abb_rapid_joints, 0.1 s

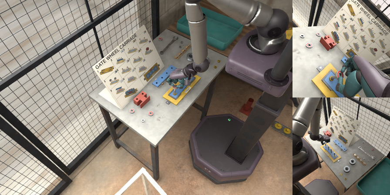R joints -31 68 11 124 26 -51 -7, 356 224 884, 0 0 -100, 97 26 0, 5, tips 17 32 106, 18 61 108, 6 43 74, -10 40 66, -22 39 59. Torso joints 880. Base. Camera -74 897 1883, 41 -42 -81, -76 -65 -6
MoveAbsJ [-30.8,67.5,11.1,123.8,26.0,-51.2,-7.0], vmax, fine, tool0;
g_MoveTo 5.2;
Set_thumb [17.4,32.1,106.0];
Set_index [17.9,61.1,107.9];
Set_middle [6.4,43.5,74.2];
Set_ring [-9.8,40.3,66.2];
Set_little [-21.7,38.5,59.4];
Set_torso [880.4];
Set_base [0.0,0.0,0.0];

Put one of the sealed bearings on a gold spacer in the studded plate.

MoveAbsJ [-30.7,68.9,11.0,123.1,25.6,-51.7,-6.7], vmax, fine, tool0;
g_MoveTo 5.7;
Set_thumb [17.5,31.7,106.2];
Set_index [17.6,61.4,108.0];
Set_middle [6.4,43.4,74.3];
Set_ring [-10.5,40.5,66.2];
Set_little [-21.5,38.5,59.4];
